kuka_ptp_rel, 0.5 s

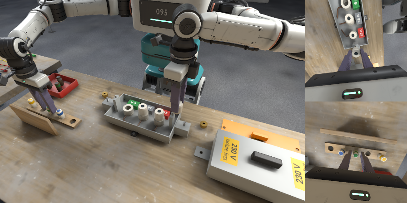R joints 95 42 -101 71 -84 84 -154, 568 -307 42, 0 0 -100, 4 -100 0, 36. L joints 97 45 -83 110 -81 99 155, 418 181 134, 0 0 -100, -100 4 0, 34. Torso joints 336. Base. Camera 807 294 521, -65 -34 -68, -45 89 -2

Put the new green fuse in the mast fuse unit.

R: PTP_REL {A1 0.42, A2 0.04, A3 0.14, A4 0.06, A5 0.14, A6 0.49, A7 0.02}
R: GRIP(16.3)
L: GRIP(1.4)
